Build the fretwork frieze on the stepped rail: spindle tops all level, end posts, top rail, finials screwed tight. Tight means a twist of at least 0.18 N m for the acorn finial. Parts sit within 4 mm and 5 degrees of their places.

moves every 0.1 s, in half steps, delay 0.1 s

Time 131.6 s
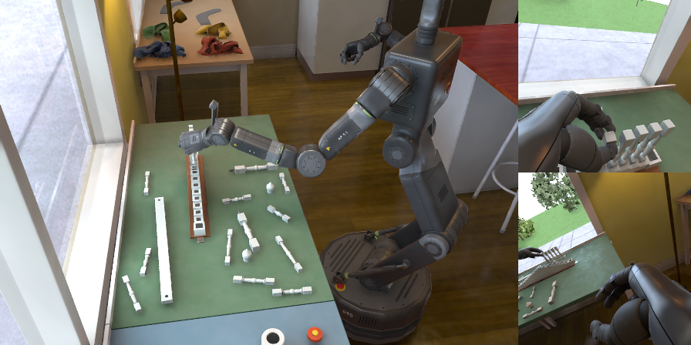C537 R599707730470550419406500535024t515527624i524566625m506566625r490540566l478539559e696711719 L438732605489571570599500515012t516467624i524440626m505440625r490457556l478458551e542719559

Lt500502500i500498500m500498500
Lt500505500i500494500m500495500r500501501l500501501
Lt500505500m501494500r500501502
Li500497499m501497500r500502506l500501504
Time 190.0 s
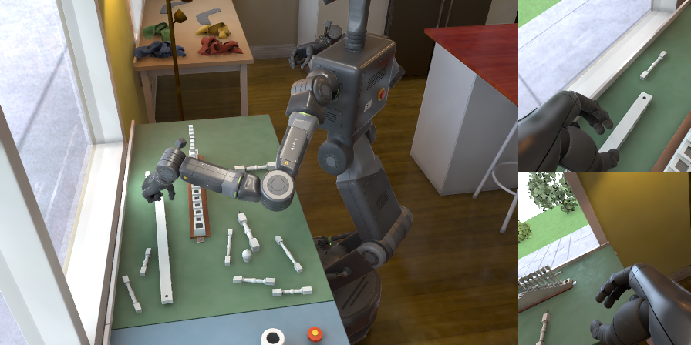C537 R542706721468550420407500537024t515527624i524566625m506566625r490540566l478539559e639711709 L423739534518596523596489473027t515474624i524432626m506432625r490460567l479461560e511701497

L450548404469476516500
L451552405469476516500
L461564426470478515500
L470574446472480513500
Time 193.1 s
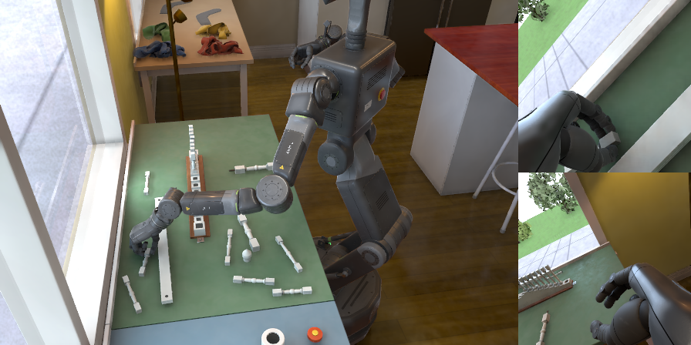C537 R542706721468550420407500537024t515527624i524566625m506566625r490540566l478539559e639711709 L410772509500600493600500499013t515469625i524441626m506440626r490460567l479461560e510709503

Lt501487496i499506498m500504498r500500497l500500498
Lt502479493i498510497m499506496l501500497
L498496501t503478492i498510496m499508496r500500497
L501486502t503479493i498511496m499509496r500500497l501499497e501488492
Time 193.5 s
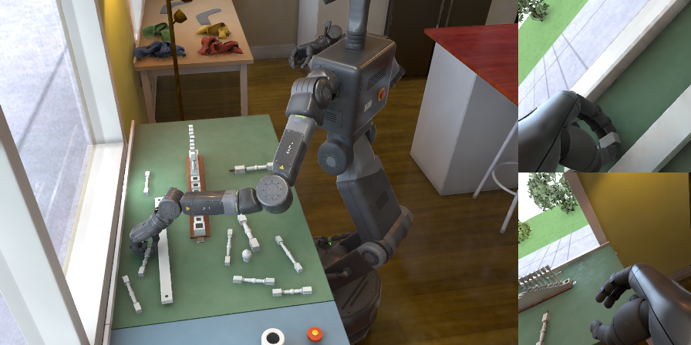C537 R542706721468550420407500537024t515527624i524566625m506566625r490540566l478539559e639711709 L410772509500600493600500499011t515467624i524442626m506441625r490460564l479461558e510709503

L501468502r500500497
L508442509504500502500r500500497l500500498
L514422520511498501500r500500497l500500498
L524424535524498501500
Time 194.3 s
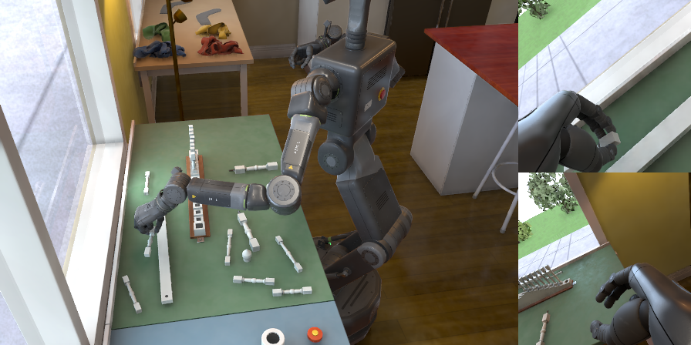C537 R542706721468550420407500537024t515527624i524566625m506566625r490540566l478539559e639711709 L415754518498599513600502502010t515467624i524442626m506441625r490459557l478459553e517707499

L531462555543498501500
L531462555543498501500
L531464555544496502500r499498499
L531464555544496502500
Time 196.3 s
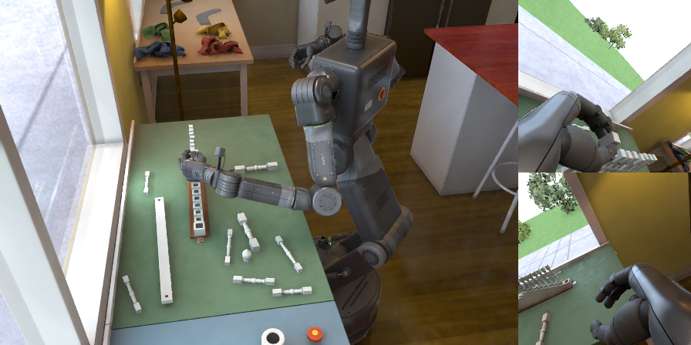C537 R542707721468550419407500537024t515527624i524566625m506566625r490540566l478539559e639711709 L443724575485510598599500515010t515467624i524442626m506441625r490457556l478458551e550735529

hold
hold
hold
hold
hold
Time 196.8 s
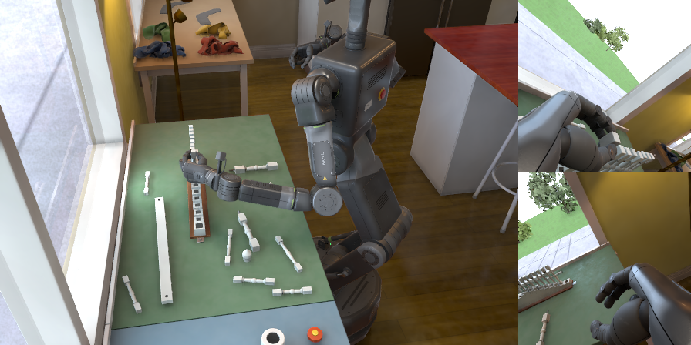C537 R542706721468550420407500537024t515527624i524566625m506566625r490540566l478539559e639711709 L443726577485507599599500515010t515467624i524442626m506441625r490457556l478458551e551734528

L496502501
L494502500
hold
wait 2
L497508503502496496500
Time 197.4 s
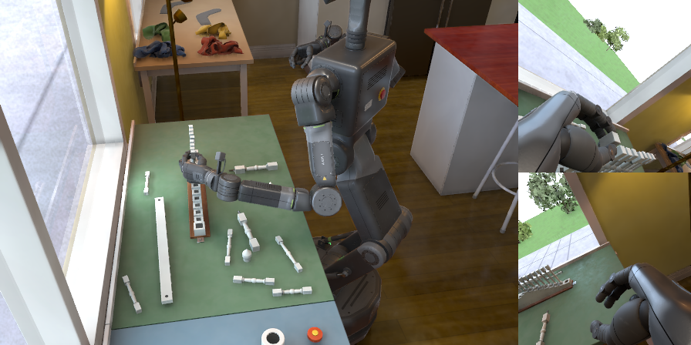C537 R542706721468550420407500537024t515527624i524566625m506566625r490540566l478539559e639711709 L442726577485507599599500515010t515467624i524442626m506441625r490457556l478458551e550734528

L497514505502494493500
L495520507504494492500
L497518505t504480493i497512495m500510495e504496492
L497516503500498497500e501494486
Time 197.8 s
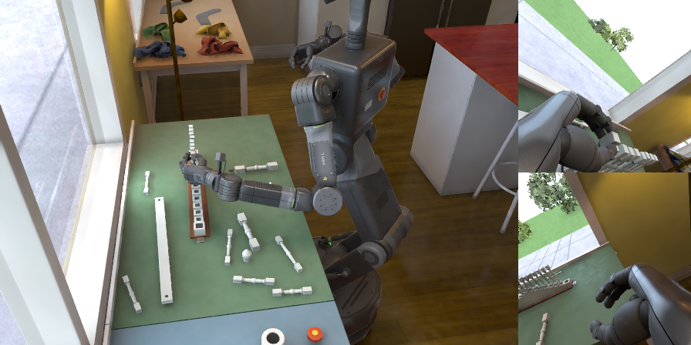C537 R542706721468550420407500537024t515527624i524566625m506566625r490540566l478539559e639711709 L442728578483506598598497517010t515467624i524442626m506441625r490457556l478458551e551734529

L497512500e500492482
L497508500e499496490
hold
hold
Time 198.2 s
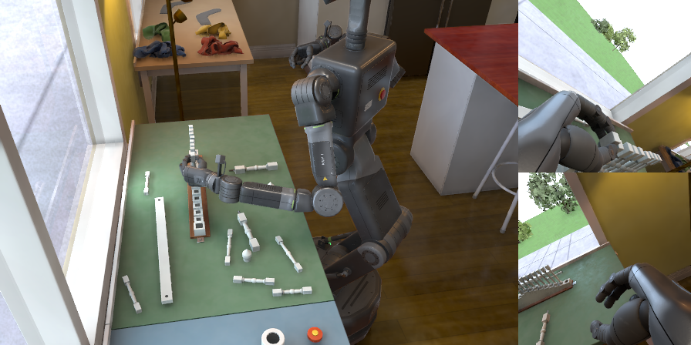C537 R542706721468550420407500537024t515527624i524566625m506566625r490540566l478539559e639711709 L442730578482506598598496518010t515467624i523442626m507441625r490457556l478458551e551733526

hold
L497506500t504476491i498514495m498511495
L497510500t505464483i496520492m498517491l500500501
L497516500t506462481i496521491m498518490
L498520501i498522490m499519490
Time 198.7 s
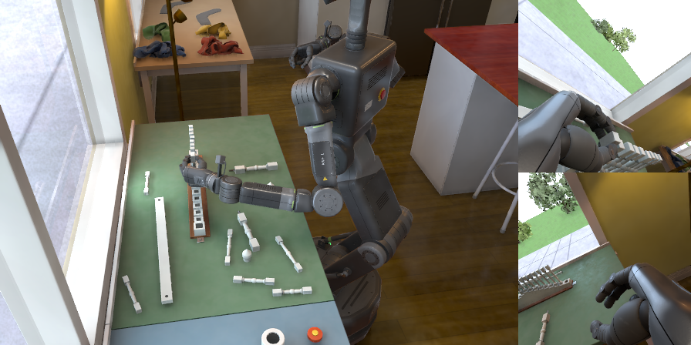C537 R542706721468550420407500537024t515527624i524566625m506566625r490540566l478539559e639711709 L442731578482506598598496518009t515466624i522442626m506441625r490457556l478458551e551734527

L498524501l501500500
L500526500t505462480
L500526500499502498500e501500504
L500522500e502496496
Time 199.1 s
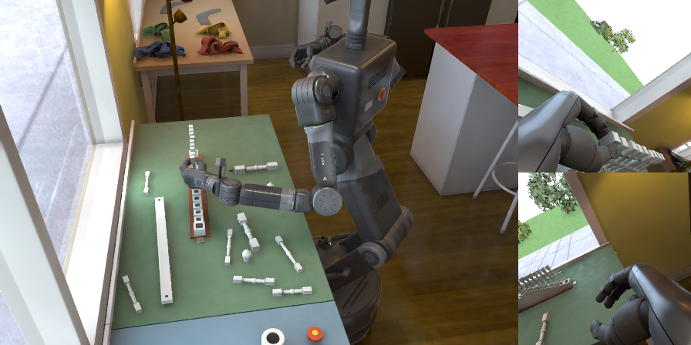C537 R542706721468550420407500537024t515527624i524566625m506566625r490540566l478539559e639711709 L442733578482506598598497519009t516466624i517442626m505442625r490457556l478458551e551734529

L500522500t504463481i502522490e502496493
Le503498497
Lt498463481m500516491
Lt495462480i495520490
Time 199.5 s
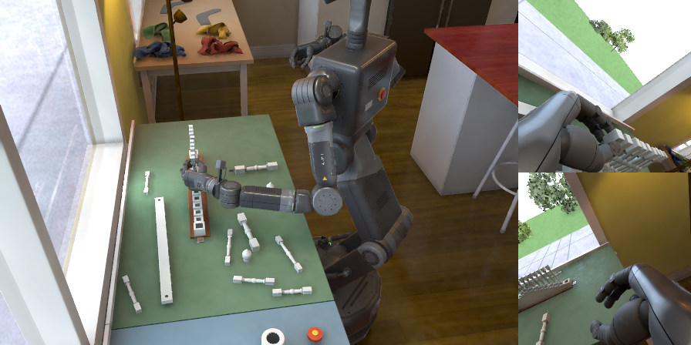C537 R542707721468550419407500537024t515527624i524566625m506566625r490540566l478539559e639711709 L442735578482506598598497518008t522466624i525443626m505445624r490457556l478458551e551734528

hold
L500506503t493466484i493516493m503511494
L500502500t492469486i492514494m504509495
L500500500t495484495i496507498m501505498
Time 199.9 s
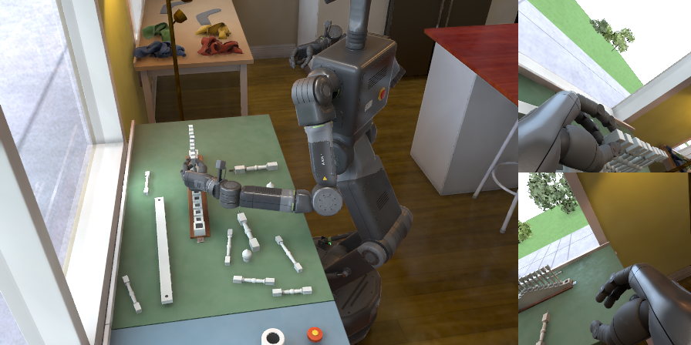C537 R542706721468550420407500537024t515527624i524566625m506566625r490540566l478539559e639711709 L442735578482506598598496518008t521467624i528443625m503445623r490457556l478458551e551734528

Lt502501500i502502499m497502499
Lt504502500i503501499m497500500
Lt504502500i502499499m499499500
Lt502501500i502498500m499498500
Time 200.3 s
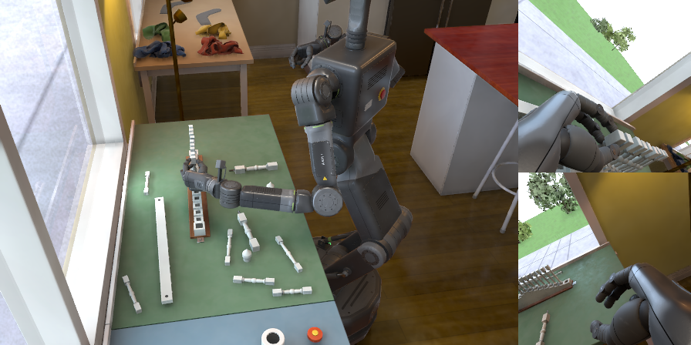C537 R542706721468550420407500537024t515527624i524566625m506566625r490540566l478539559e639711709 L442735578483506598598496518011t519469625i528442625m503445623r490457556l478458551e552734527

Lt501501500i501497500m499497500r500500501
Lt498505500i499492500m500490501r500501502l500500502
Lt496504500i497493500m502490502r500502506l501502505
Lt496502500i496495500m503494501r500501503l500501503
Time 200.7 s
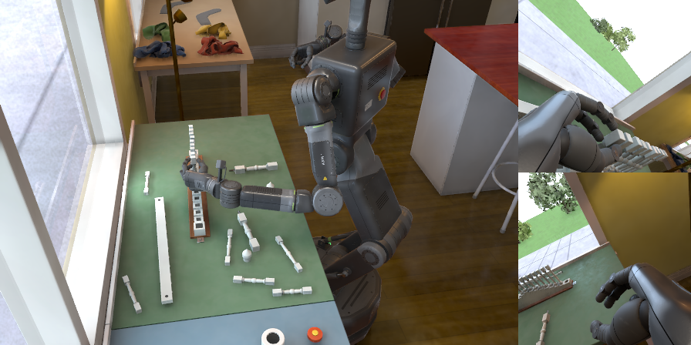C537 R542706721468550420407500537024t515527624i524566625m506566625r490540566l478539559e639711709 L442735578483506598598496518018t520472625i529438625m502439624r490457557l478458552e552734527

Lt497499499i497499500r501503504l501502505
L499494496t498499500i498500500m502500500r500502504
L500486484
L504474468i499500500r500500502l500500502
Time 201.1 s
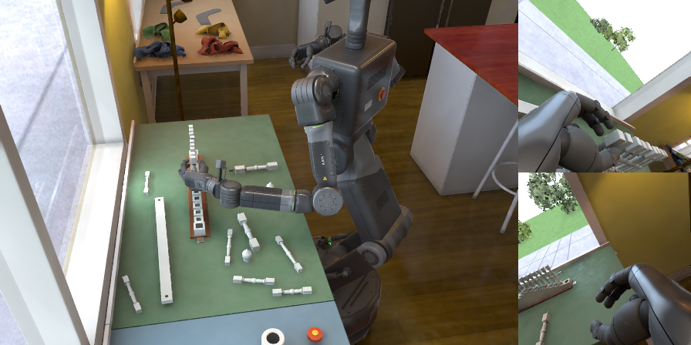C537 R542706721468550420407500537024t515527624i524566625m506566625r490540566l478539559e639711709 L442735578483506598598496518025t516473624i525433625m505433625r490461563l479461558e552734527

L510464453499498498500r500499502
L521458435494492492500
L536458422487486485500
L550460413482482479500t500501500i500499500m501499500
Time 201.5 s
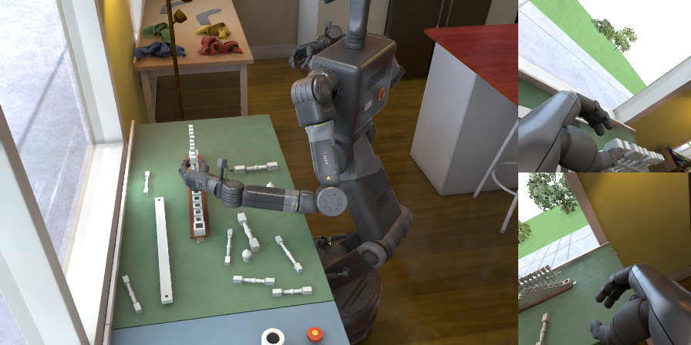C537 R542706721468550420407500537024t515527624i524566625m506566625r490540566l478539559e639711709 L444729570481508598598495520025t516473625i524433625m506433625r490460566l478461559e555730521

L557460413478478474500
L560462416480478473500m500499500e578414450
L560462416478478471500e576444488
L558466414478476471500e573458509
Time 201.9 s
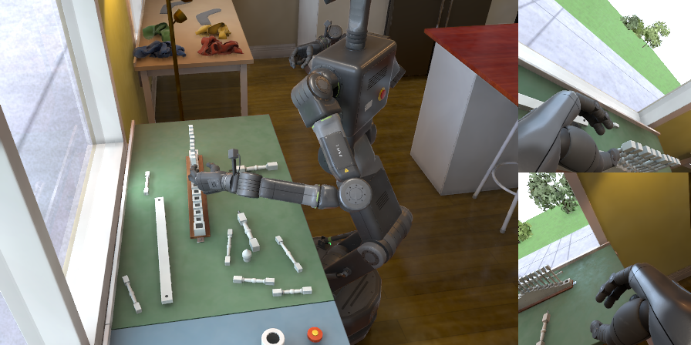C537 R542706721468550420407500537024t515527624i524566625m506566625r490540566l478539559e639711709 L455722553471524593593483534026t515474625i524432625m507432625r490460566l478461560e569712507

L557466415478476471500e563468515
L557470415478476471500e552484524
L557474415478476471500e537508534
L557482415477476473500e523520536
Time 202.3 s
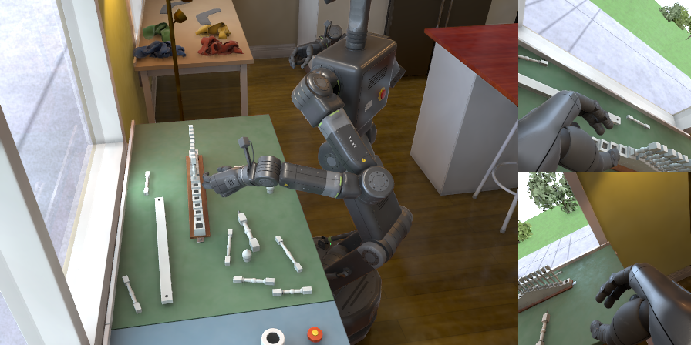C537 R542706721468550420407500537024t515527624i524566625m506566625r490540566l478539559e639711709 L466717537463543583582473550027t515474625i524432625m506432625r490460566l478461560e580706510

L555492417478478471500e510528533
L555504419478478471500e499534533
L553514421478478471500e490538532
L550524423477476470500e486540530
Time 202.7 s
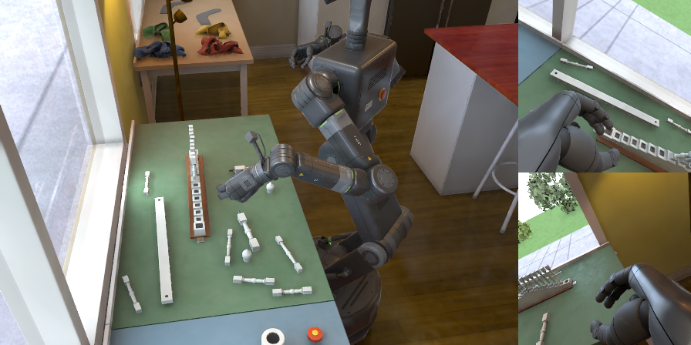C537 R542706721468550420407500537024t515527624i524566625m506566625r490540566l478539559e639711709 L477715520461561569568468566027t515474625i524432625m506432625r490460566l478461560e583710516

L549534425477476470500e496520519
L547542429478476471500e509502514
L547552429478478471500e507508518
L546554430478478471500e504510517
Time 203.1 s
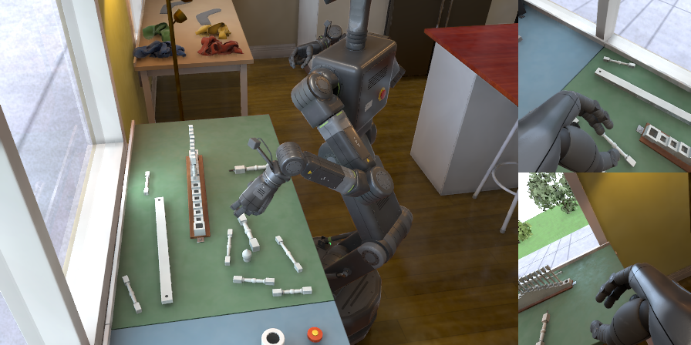C537 R542706721468550420407500537024t515527624i524566625m506566625r490540566l478539559e639711709 L487721505464577553550468581027t515474625i524432625m506432625r490460566l478461560e583714520

L543556433477476470500e508504512
L543558433477476470500e512492505
L543558433477476470500
L544556431475476471500
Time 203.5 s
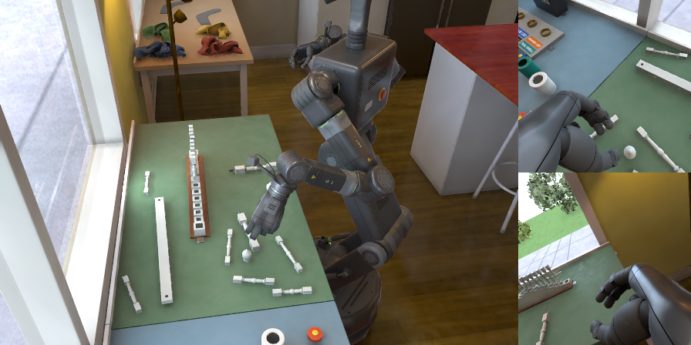C537 R542706721468550420407500537024t515527624i524566625m506566625r490540566l478539559e639711709 L496732492473589536531473591027t515474625i524432625m506432625r490460566l478461560e584715522

L543558430475476471500
L541558431475476471500
L541560431475476471500
L536566441475476471500
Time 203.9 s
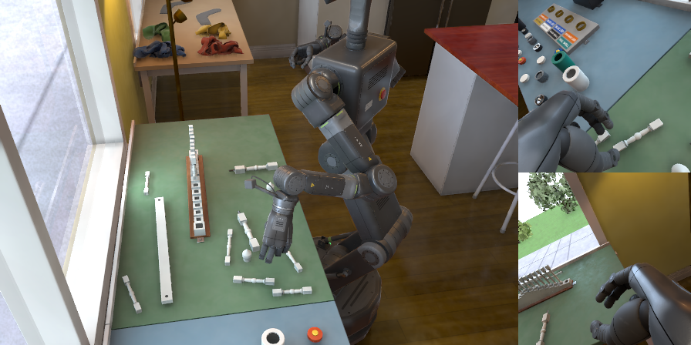C537 R542706721468550420407500537024t515527624i524566625m506566625r490540566l478539559e639711709 L505743478486597519512483598027t515474625i524432625m506432625r490460566l478461560e585714522

L526574457477478473500
L512572477481480477500
L502558490485486482500
L497536497491490489500
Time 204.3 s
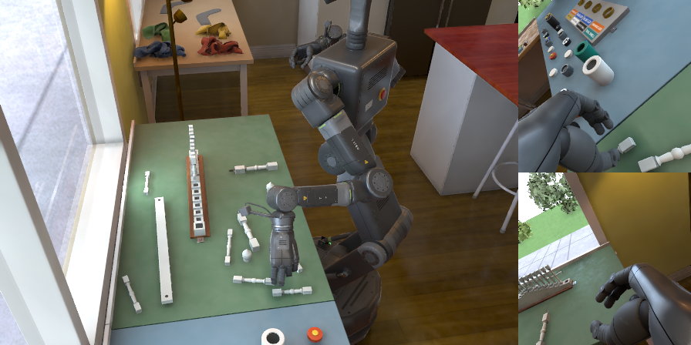C537 R542706721468550420407500537024t515527624i524566625m506566625r490540566l478539559e639711709 L512756469502600504496496600027t515474625i524432625m506432625r490460566l478461560e582717522

L496516501495496494500
L498504501
hold
hold
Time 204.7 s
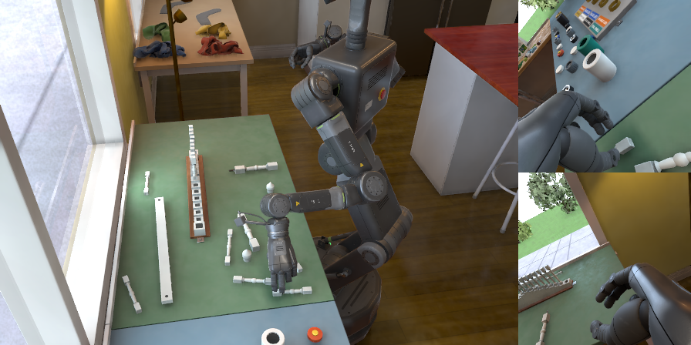C537 R542706721468550420407500537024t515527624i524566625m506566625r490540566l478539559e639711709 L512761468507600500492501600027t515474625i524432625m506432625r490460566l478461560e579719523

hold
L497506500
L497516500
L497528500502500499500e501502502
L497536500
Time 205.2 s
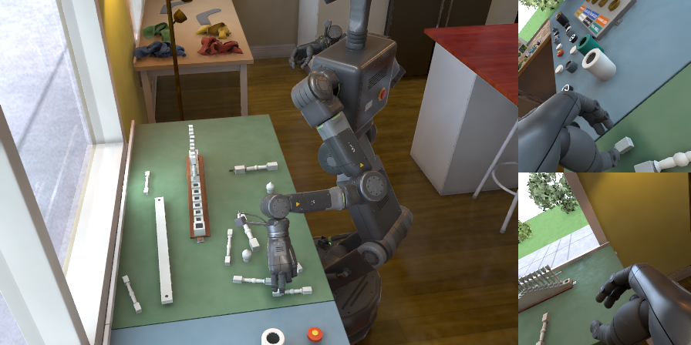C537 R542706721468550420407500537024t515527624i524566625m506566625r490540566l478539559e639711709 L512762468507600500492501600027t515474625i524432625m506432625r490460566l478461560e579720523

L497536500
L497532500
L498526501
L498520501
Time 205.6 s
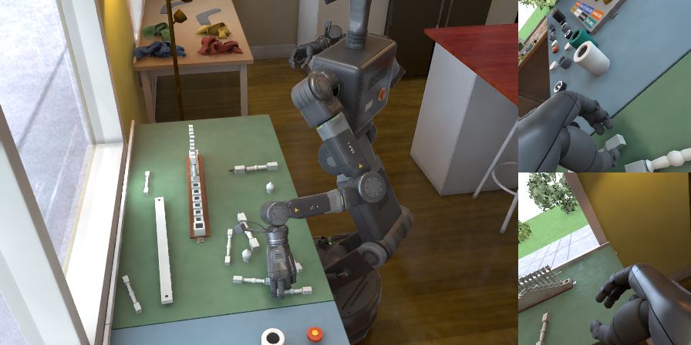C537 R542706721468550420407500537024t515527624i524566625m506566625r490540566l478539559e639711709 L512769468507600501492500600027t515474625i524432625m506432625r490460566l478461560e579721524

L498512501
hold
hold
Lt500496500i500502500m500502500
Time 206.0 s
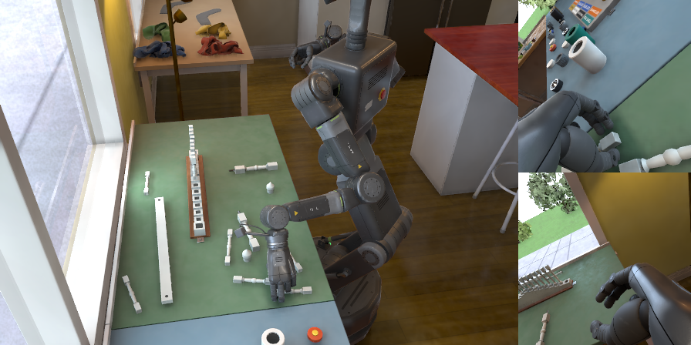C537 R542706721468550420407500537024t515527624i524566625m506566625r490540566l478539559e639711709 L512772468507600500492500600027t515474625i524432625m506432625r490460566l478461560e578722525

Lt500494500i500505500m500505500
Lt500494500
Lt500495500i500505500m500505500
Lt499495500i500505500m500505500
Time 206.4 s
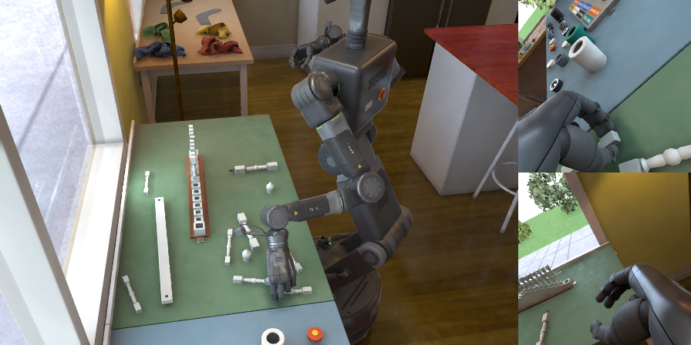C537 R542706721468550420407500537024t515527624i524566625m506566625r490540566l478539559e639711709 L512772468507600500492500600016t516468625i524437625m506437625r490460566l478461560e578722525

Lt499495500i500505500m500505500
Lt500498499i499501500m500501500
Lt501490496i499504498m500503498r500500499l500500499
Lt502482493i498507497m500507496r500500497l501500497
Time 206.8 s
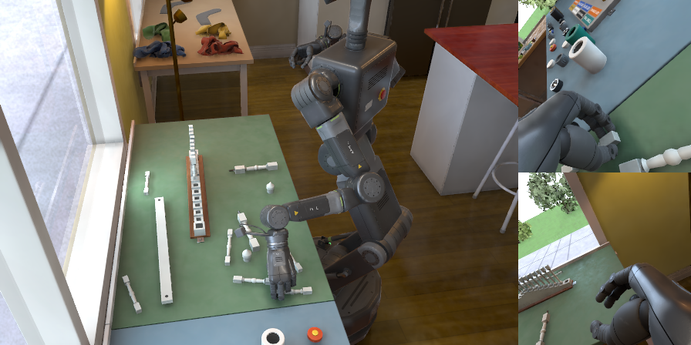C537 R542706721468550420407500537024t515527624i524566625m506566625r490540566l478539559e639711709 L512772468507600500492500600013t515467625i524439626m506439626r490460566l478461560e578722525

Lt502478492i498510496m500509495
L499496498t502480493r500500497l501499497
L500486500m499509496r500500497
L497468503501500502500l500500498
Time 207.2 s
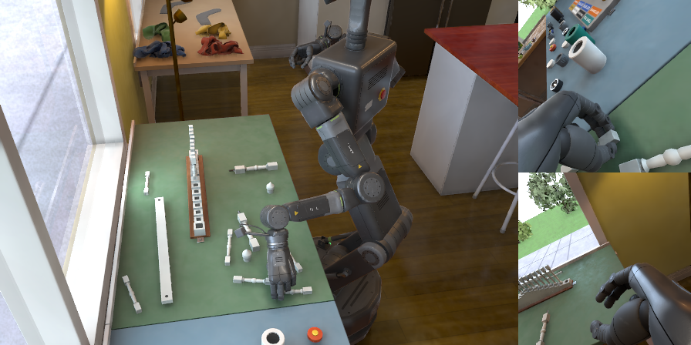C537 R542706721468550420407500537024t515527624i524566625m506566625r490540566l478539559e639711709 L512771468507600501492500600010t515465624i523440625m507440625r490460562l479460556e579722525

L490442513504504505500r500500497l500500498
L482424528508508509500
L467428551513514515500r500499497l500499498e515486496
L456446569518520521500e512494505
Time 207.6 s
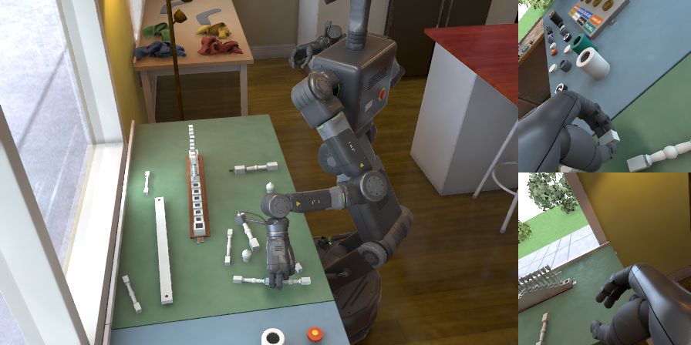C537 R542706721468550420407500537024t515527624i524566625m506566625r490540566l478539559e639711709 L510761471503600503495497600010t515465624i523439625m506440625r490460559l479460554e580720524

L447460576522524526500e510500512
L447466576523524527500r500499499l500499498e509506516
L447468574525524529500e506506516
L450470571525524529500
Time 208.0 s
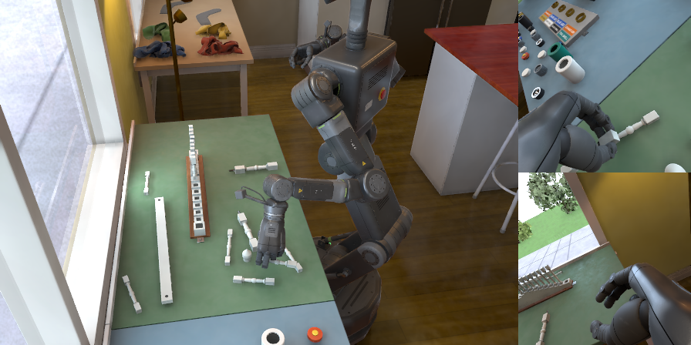C537 R542706721468550420407500537024t515527624i524566625m506566625r490540566l478539559e639711709 L500753486488598517511484598010t515465624i523439625m506440625r490459557l478459551e582720525

L450470568522524529500r499499499e508500509
L450470568522526529500e511492501
L452472567523526527500e514486491
L452472567525524529500e509492498
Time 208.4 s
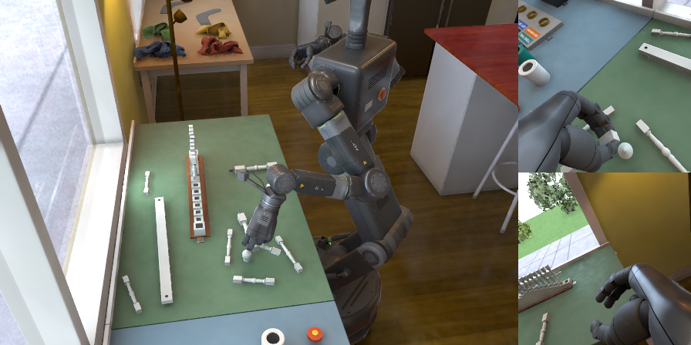C537 R542707721468550419407500537024t515527624i524566625m506566625r490540566l478539559e639711709 L490747499475591534531475592010t515465624i523439625m506440625r490458556l478458551e583720527

L451472565525524529500e501502504
L452472564523524527500e495512512
L452474564523524527500e489516512
L451474565523524527500
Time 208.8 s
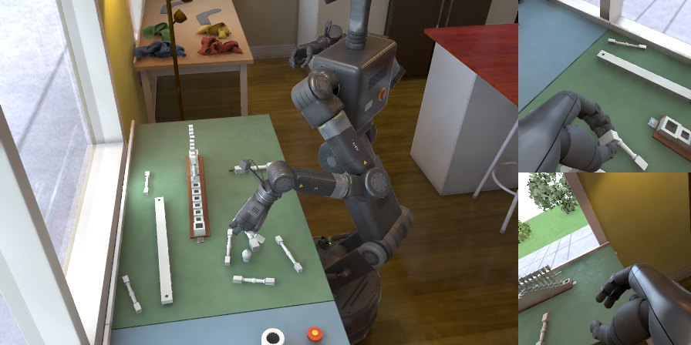C537 R542706721468550420407500537024t515527624i524566625m506566625r490540566l478539559e639711709 L481742512466579551549469581010t515465624i523439625m506440625r490458556l478458551e583720527

L452476564522524529500
L449474564523526530500
L451474565522524529500
L449474567523524527500
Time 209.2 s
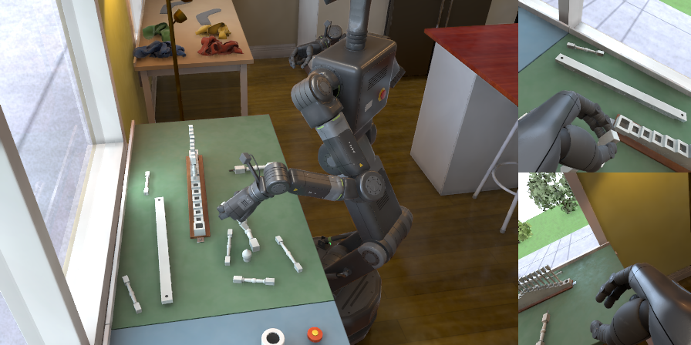C537 R542706721468550420407500537024t515527624i524566625m506566625r490540566l478539559e639711709 L472736525462563567567469567010t515465624i523439625m506440625r490458556l478458551e580724529

L449474567523524527500
L447474568523526527500
L447474568523524527500
L446474569522524529500
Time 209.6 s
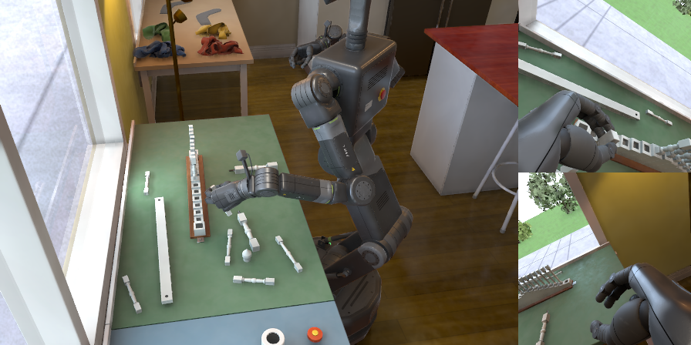C537 R542706721468550420407500537024t515527624i524566625m506566625r490540566l478539559e639711709 L463731538464546581582474551010t515465624i523439625m506440625r490458556l478458551e573728531

L444472571522524529500
L443472575523524527500e438532526
L440470577523524527500e431534530
L441474579523524527500e428532535
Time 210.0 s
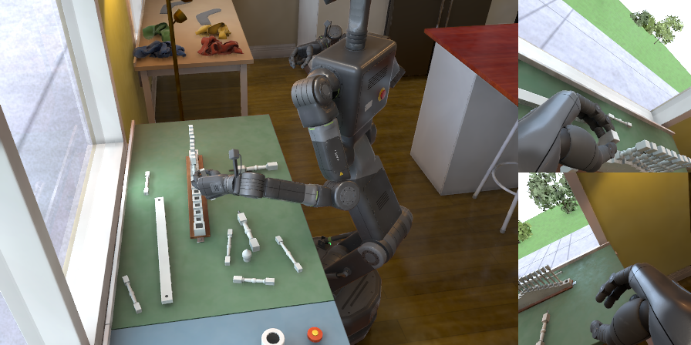C537 R542706721468550420407500537024t515527624i524566625m506566625r490540566l478539559e639711709 L453725552471527592593484534010t515465624i523439625m506440625r490458556l478458551e563734534

L445490581520522527500
L454508576521520524500
L471524559515516518500
L485526539509510511500
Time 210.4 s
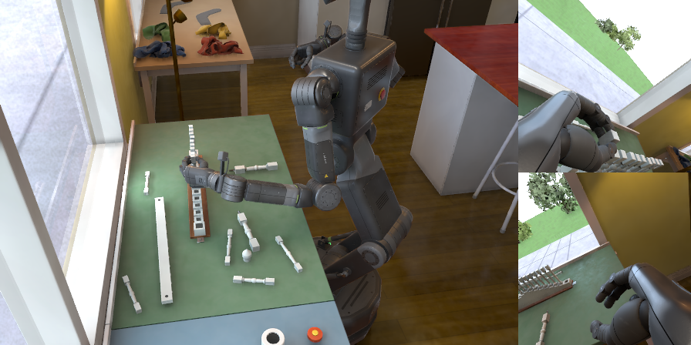C537 R542706721468550420407500537024t515527624i524566625m506566625r490540566l478539559e639711709 L444723566482510598598497519010t515465624i523439625m506440625r490458556l478458551e550739541

L494520518504504505500
hold
L498502501500500500500
hold
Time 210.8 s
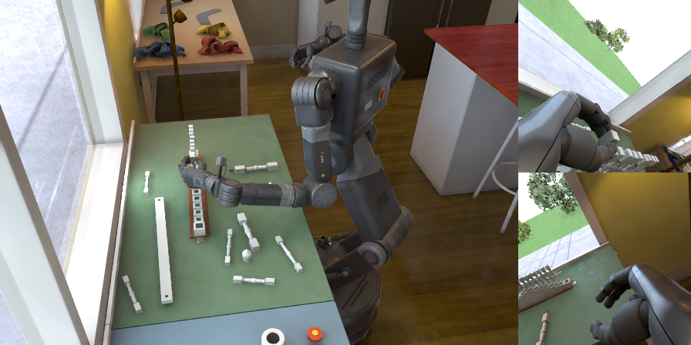C537 R542706721468550420407500537024t515527624i524566625m506566625r490540566l478539559e639711709 L443726570484507599599500516010t515465624i523439625m506440625r490458556l478458551e548741545

hold
L498504501498498501500
L498510504500498503500
L500514506500498503500
L500516506500498503500
L498516504
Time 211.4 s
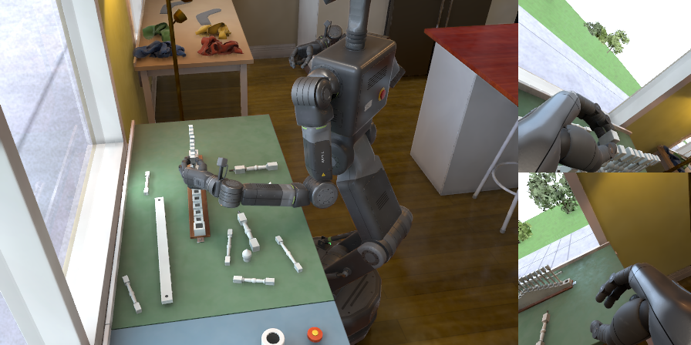C537 R542706721468550420407500537024t515527624i524566625m506566625r490540566l478539559e639711709 L443727571484507598599501516010t515465624i523439625m506440625r490458556l478458551e549741547

L498514501
L497510500
L497508500
hold
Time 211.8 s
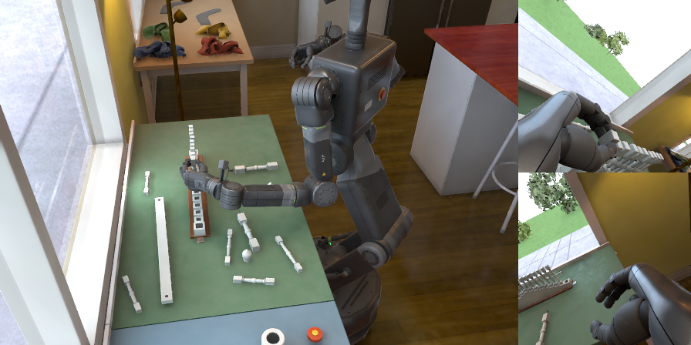C537 R542706721468550420407500537024t515527624i524566625m506566625r490540566l478539559e639711709 L444730571483507598598502517010t515465624i523439625m506440625r490458556l478458551e549741548

hold
hold
L497506500t503471487i498515494m499514493
L497510500500498500500t504464482i498519492m499518491r500499500
L497516500t504464481i497519492
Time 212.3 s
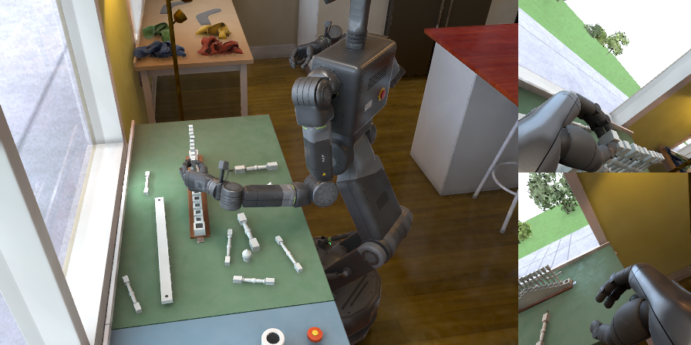C537 R542706721468550420407500537024t515527624i524566625m506566625r490540566l478539559e639711709 L444730571483507598598503517010t515464624i523439625m506440625r490458556l478458551e549741548

L497518500
L497522500
L498524501499500498500
L500524500
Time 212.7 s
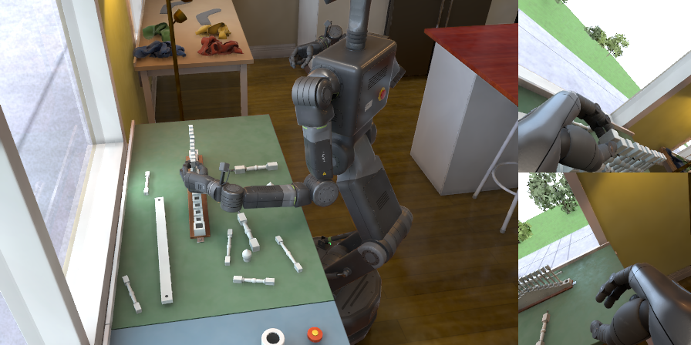C537 R543706721468550419407500537024t515527624i524566625m506566625r490540566l478539559e639711709 L443732571482506598598503518009t516464624i523439625m506440625r490457556l478458551e550741550

L499522498
L499518498
hold
hold
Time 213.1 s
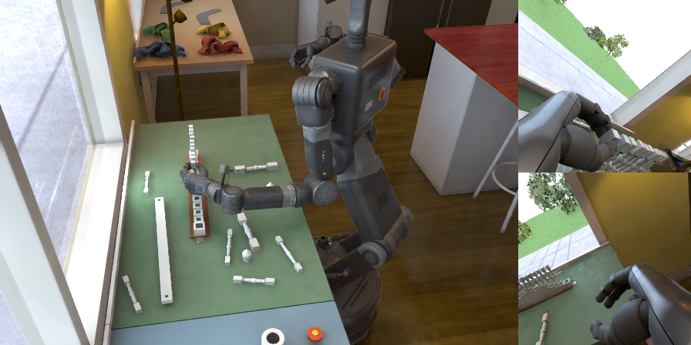C537 R543706721468550419407500537024t515527624i524566625m506566625r490540566l478539559e639711709 L444734571482506598598504518009t517463624i523439625m507440625r490457556l478458551e550741550

L497512500t500468484i498519493
L500506500t499472487i498516494m499515493
L500502500t499474489i498514495m499514494
L500498500t498481493i498510497m499510496
L498498501t500493498i500504499m499504498
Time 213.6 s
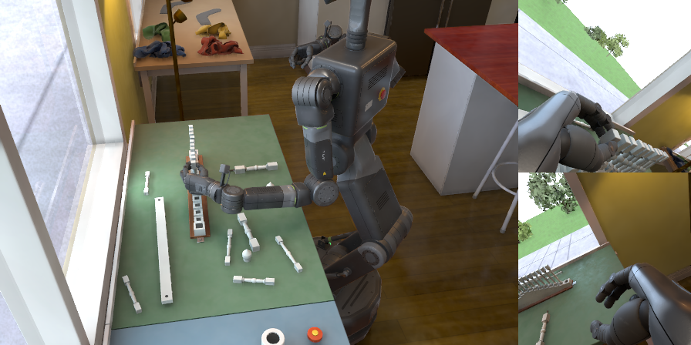C537 R542707721468550419407500537024t515527624i524566625m506566625r490540566l478539559e639711709 L444734571482507598598503518009t517464624i525439625m507440625r490457556l478458551e550741550

Lt501500500i500499500m500500499
Lt501500500i500498500m500499500
Lt501501500i500498500m500498500
Lt500501499i500498500m500498500
Lt500506500i500495500m500495500r500501501l500501501
